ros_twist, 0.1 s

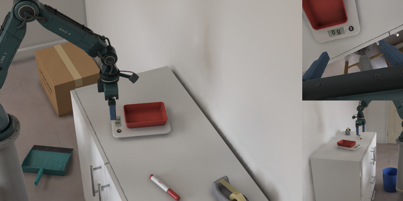R 410 -76 949, 0 0 -100, -27 -96 0, 110. Camera 19 -1357 2112, 30 70 -65, 92 -39 0

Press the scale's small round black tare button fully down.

finished: true
